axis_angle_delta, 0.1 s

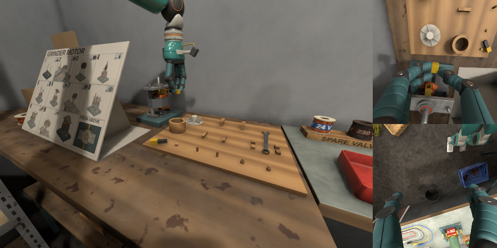R 304 -357 195, 0 0 -100, 0 100 0, 126, tips 0 -75 146, 12 74 147, -12 74 147. L 498 436 134, 1 -1 -100, -95 -31 -1, 8, tips 0 13 145, 12 -12 147, -12 -11 146. Base. Head 44 23. Camera 174 65 200, 66 65 -38, 70 -71 0

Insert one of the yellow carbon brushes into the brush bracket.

right position: 0.0 0.0 0.0
left position: 0.5 1.1 -0.5; rotation: 0.50 -0.50 0.71 0.6; gripper: 0.0; thumb: 0.0 -1.0 -0.4; index: 0.0 1.0 -0.4; middle: 0.0 0.8 -0.3
base: 0.0 0.0 0.0
